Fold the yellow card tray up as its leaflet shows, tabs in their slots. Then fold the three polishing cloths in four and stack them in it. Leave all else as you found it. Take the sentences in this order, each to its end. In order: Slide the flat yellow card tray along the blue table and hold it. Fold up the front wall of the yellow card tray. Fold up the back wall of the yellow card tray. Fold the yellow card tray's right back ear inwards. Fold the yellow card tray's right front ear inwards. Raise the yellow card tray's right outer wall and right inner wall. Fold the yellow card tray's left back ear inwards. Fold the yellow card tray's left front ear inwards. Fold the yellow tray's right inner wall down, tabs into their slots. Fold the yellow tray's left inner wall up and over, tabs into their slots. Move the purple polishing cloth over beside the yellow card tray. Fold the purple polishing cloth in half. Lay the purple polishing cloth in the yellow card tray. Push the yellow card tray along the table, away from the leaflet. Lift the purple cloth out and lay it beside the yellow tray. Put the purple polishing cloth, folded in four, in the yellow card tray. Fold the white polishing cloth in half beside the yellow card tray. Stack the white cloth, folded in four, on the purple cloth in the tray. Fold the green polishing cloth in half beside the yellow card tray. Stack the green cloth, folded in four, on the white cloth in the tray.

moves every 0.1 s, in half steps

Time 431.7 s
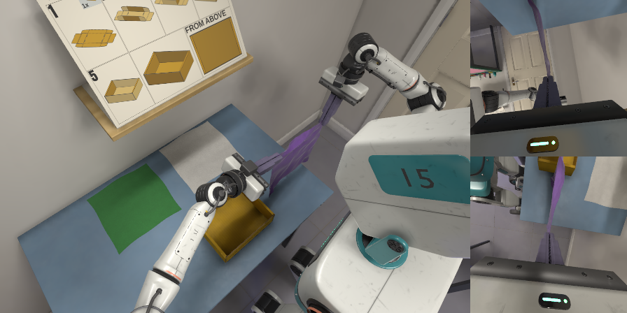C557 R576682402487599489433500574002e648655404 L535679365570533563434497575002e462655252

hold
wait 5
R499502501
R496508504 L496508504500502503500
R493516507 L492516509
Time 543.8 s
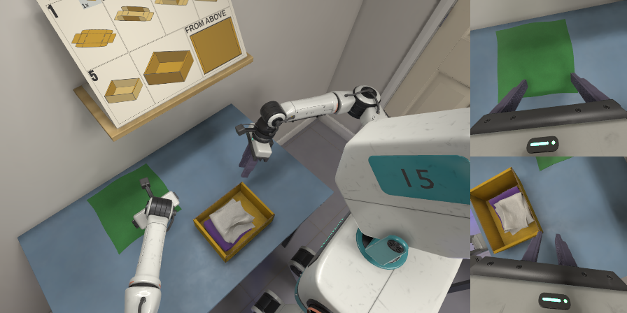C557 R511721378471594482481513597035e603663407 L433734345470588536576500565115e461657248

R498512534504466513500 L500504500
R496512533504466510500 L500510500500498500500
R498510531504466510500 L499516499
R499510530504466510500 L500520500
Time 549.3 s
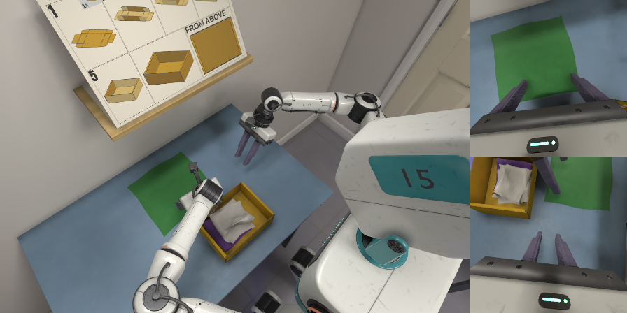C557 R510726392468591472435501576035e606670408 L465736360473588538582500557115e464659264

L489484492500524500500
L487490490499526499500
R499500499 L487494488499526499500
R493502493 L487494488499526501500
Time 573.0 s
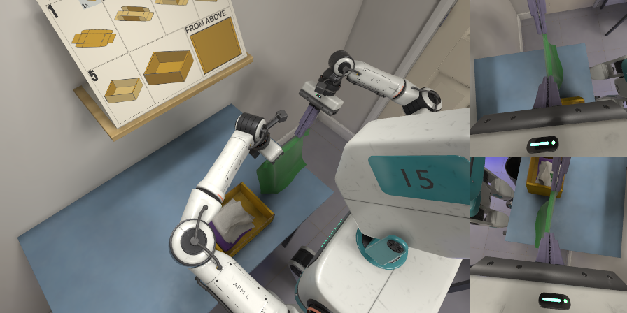C557 R557696400469591471433500574002e648661404 L532697378532591527567499425002e480642290

R476514527 L474514525
R476516527 L475518523
R478522526 L475522523
R479526524 L476526522
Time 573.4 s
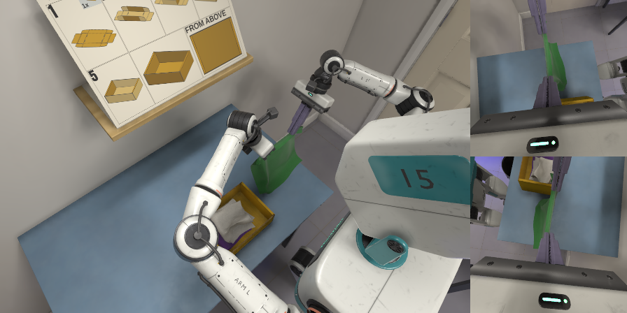C557 R553701406469591471433500574002e643662406 L527701383532591527567499425002e482645293

R481530523 L479530519
R482532522 L479532516
R483534520 L479534516
R482536519 L479536516
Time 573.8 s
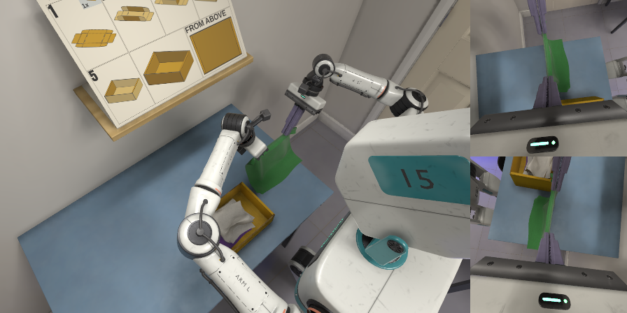C557 R549708410469591471433500574002e640664407 L523708387532591527567499425002e482649296

R485536519 L483536514
R488536516 L485536513
R490536513 L486538509
R492538511 L489538506
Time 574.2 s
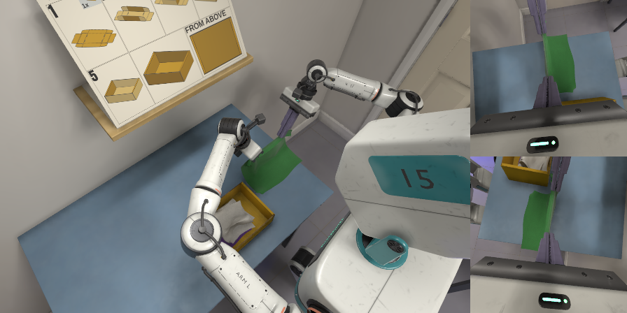C557 R546715413469591471433500574002e637666408 L521716390532591527567499425002e483654298

R494536509 L490534504
R497530506 L493530502
R500518503 L496518499
hold
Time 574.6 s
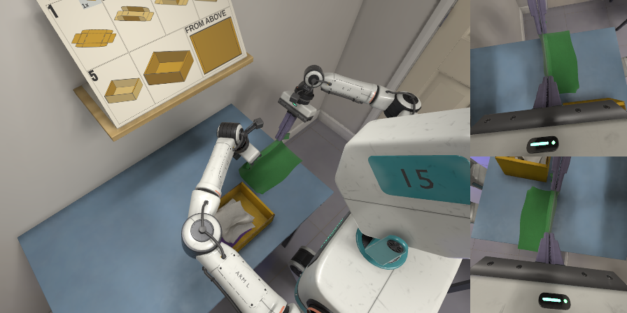C557 R546720413469591472433500574002e637668408 L520721390531591528567500425002e483657298

hold
hold
R499504499499502499500 L499504496499500499500
R499508496497502497500 L501506496497500497500
R504512493497500494500 L506508491496500496500
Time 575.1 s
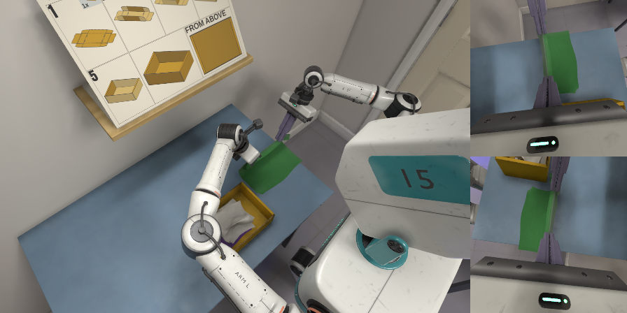C557 R546721413469591471434501575002e637668408 L520721390533591527567498425002e483658298

R510512490496500493500 L511510488493500496500
R512514484493500493500 L512514484491500494500
R515518481493500493500 L515518481493500493500
R518522481493500493500 L517522480494500494500e494508494
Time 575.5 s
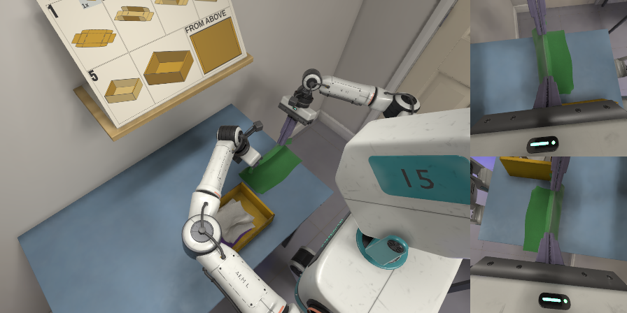C557 R548724410474591467434508574002e637669407 L523724387537590523567492426002e483660298

R519524480493500493500 L518524478494500494500e496508499
R519526480493500493500 L518526478491500494500e499508499
R517526480494500494500 L518528478491500494500e499514499
R518528481494500494500 L518528481493500493500
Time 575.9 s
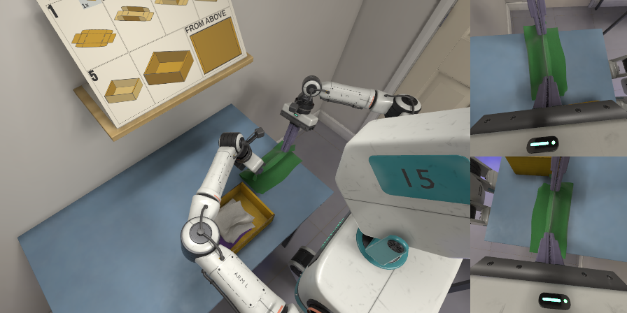C557 R552730405478590462434515574002e639671407 L527730382540590518566485426002e482662297

R517528483493500493500 L515526484493500493500
R512526487494500494500 L511526486494500494500
R511526488496500496500 L510526487
R508522491 L508522491499500499500
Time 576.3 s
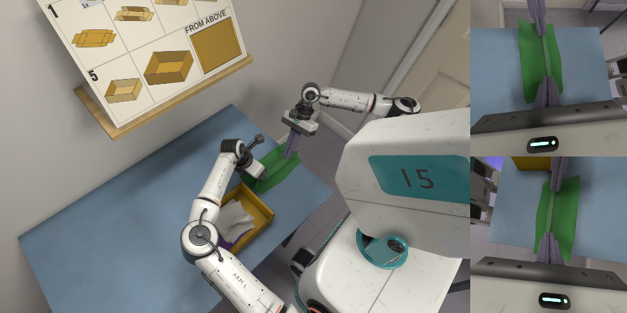C557 R556736402481589458435521573002e639673407 L530736379544589515565480427002e482666297

R506518497 L506520494499500501500
R503516500506500506500 L501518499504500507500
R499514501512500511500 L499514501510500510500
R497510503513500512500 L496508501513500512500
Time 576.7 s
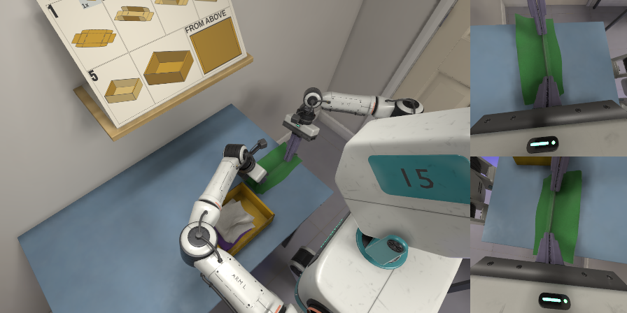C557 R556740401478590462434515574002e643673406 L531740379540590518566485426002e481667296

R499508504514500511500 L496508501513500512500
R499506504514500511500 L496506501513500512500
R497502503512500511500 L496504501512500511500
R499500501507500507500 L499500501507500507500
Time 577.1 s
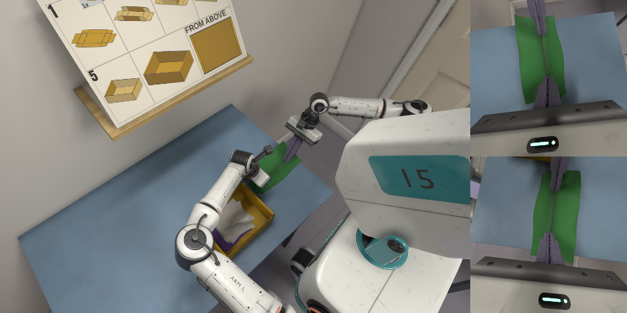C557 R555741402470591471434502575002e648673404 L530741379532591527567498426002e479664294

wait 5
L499500499
hold
hold
hold
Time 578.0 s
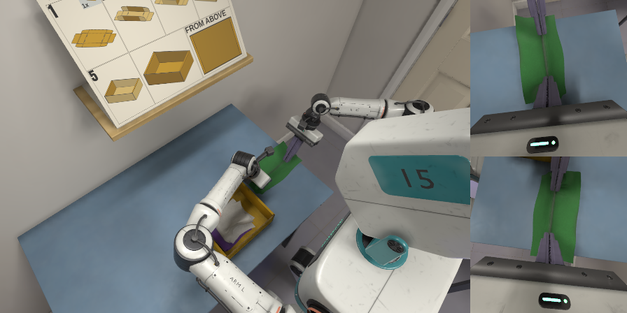C557 R555741402469591472434500575002e649673404 L530741379531591528567500426002e479664293

R506500497501500501510 L504502496501500499510
R511502494501498501518 L508502494503500500518
R511502491 L511500491
R508500491500500500528 L510498493500500500516
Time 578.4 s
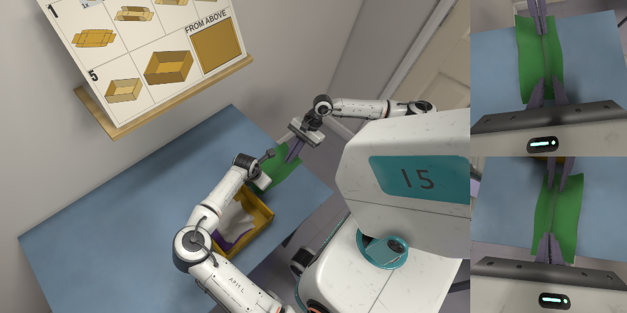C557 R557741401468591472433500574014e651672403 L532741378531590529567501426020e478664293

R508500491 L507500493
R507500493 L507500493
R504498493 L506498494
hold
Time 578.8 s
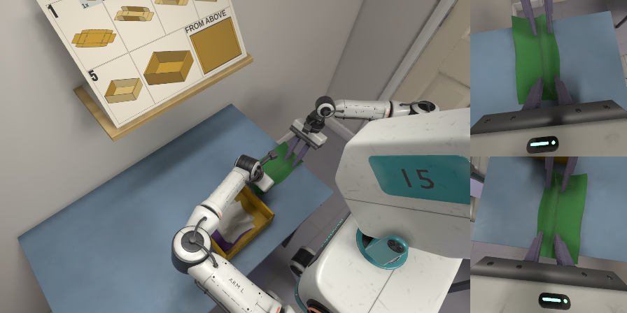C557 R559741399468591472433500574030e653672402 L533741377531590529567500426030e478663292

R500498500 L501498499
R500498500500500500503 L501498499500500500503
hold
hold
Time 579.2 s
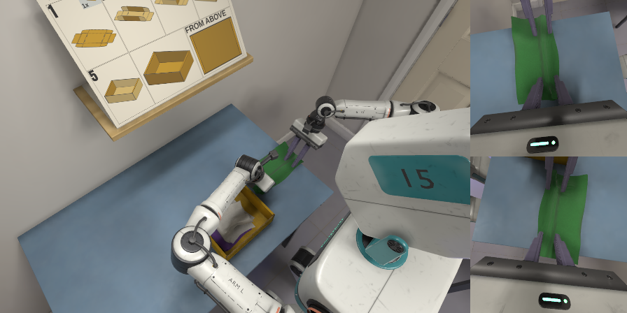C557 R559741399468591472433499574033e653672402 L533741376531590529567500426030e478663292

hold
hold
hold
R500490500 L500490503
R500478500499500499500 L500478503497502500500
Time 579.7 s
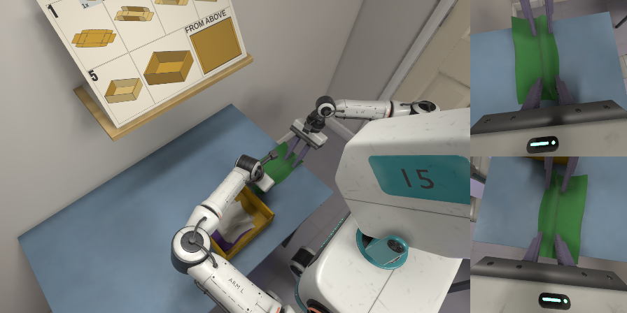C557 R559740399468591472433499574033e653672402 L533740376531590529567500426033e478662292

R506470508491506497500 L499462501
R513470515484512496503 L494452503
R514472517482514496500 L492450503
R514476517484512496504 L489454503
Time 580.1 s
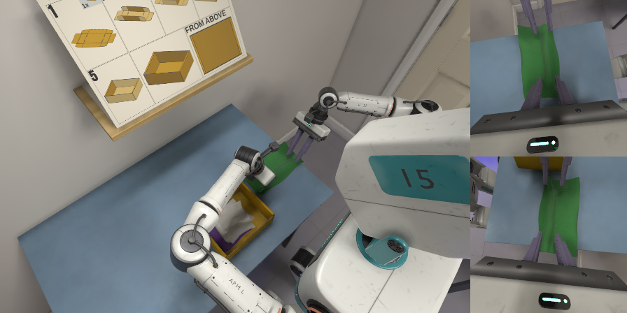C557 R561734402468588466439508579033e654670402 L532731377532591528566500425033e478658292

R513482515484512496500 L482458505e497476492
R513488512482514496500 L475464503
R512496511482514496500 L468474502
R509500511483514495500 L462480502
